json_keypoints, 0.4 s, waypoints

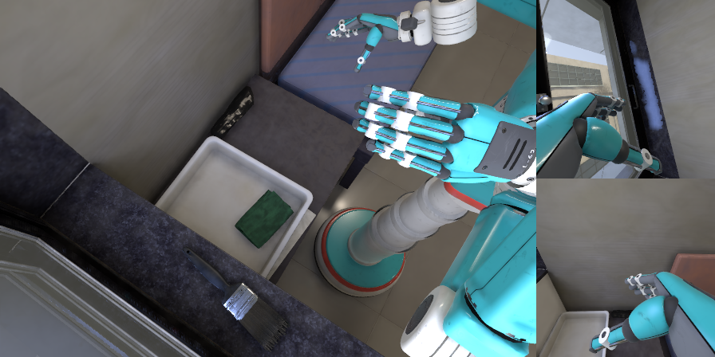R 342 34 566, 34 68 -65, 90 -43 2, 63, tips 10 -8 81, 14 69 82, 3 70 83, -8 70 80, -19 69 68. L 233 277 813, 90 -12 -42, -39 -64 -66, 63, tips 10 8 81, 14 -69 82, 3 -70 83, -8 -70 80, -19 -69 68. Camera 240 450 1031, 18 -31 -93, -85 -53 2
{"right": {"points": [301.1, -47.9, 644.0, 304.4, 51.8, 565.3, 379.7, 15.8, 567.2], "thumb": [9.8, -7.6, 81.3], "index": [13.9, 69.4, 82.1], "middle": [2.6, 69.8, 82.7], "ring": [-8.3, 70.1, 80.3], "little": [-18.6, 68.6, 67.6]}, "left": {"points": [125.4, 292.1, 862.9, 217.1, 250.4, 785.4, 249.9, 303.9, 840.3], "thumb": [9.9, 7.6, 81.3], "index": [13.9, -69.4, 82.1], "middle": [2.6, -69.7, 82.7], "ring": [-8.3, -70.2, 80.2], "little": [-18.6, -68.7, 67.6]}}

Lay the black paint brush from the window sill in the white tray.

{"right": {"points": [301.2, -47.9, 644.3, 304.7, 51.9, 565.7, 379.9, 15.9, 567.6]}, "left": {"points": [87.0, 342.6, 848.3, 197.5, 315.2, 792.0, 212.2, 359.4, 861.2]}}
